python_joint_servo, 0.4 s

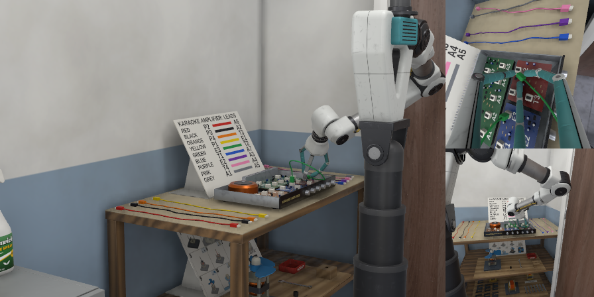R joints 12 73 -56 118 8 -73 -95, 472 -503 893, 45 -46 -77, -79 20 -58, 22, tips 0 -18 200, 15 9 200, -15 9 200. Torso joints 496. Base. Camera -606 1649 1345, 55 -82 -15, -83 -56 0
arm.servo_j([0.213, 1.273, -0.983, 2.068, 0.146, -1.271, -1.655])
arm.gripper.move(0.022)
arm.move_thumb(0.000, -0.018, 0.200)
arm.move_index(0.015, 0.009, 0.200)
arm.move_middle(-0.015, 0.009, 0.200)
torso.move(0.496)
base.move(0.000, 0.000, 0.000)

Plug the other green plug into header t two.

arm.servo_j([0.214, 1.272, -0.983, 2.065, 0.146, -1.269, -1.655])
arm.gripper.move(0.009)
arm.move_thumb(0.000, -0.010, 0.200)
arm.move_index(0.009, 0.005, 0.200)
arm.move_middle(-0.009, 0.005, 0.200)
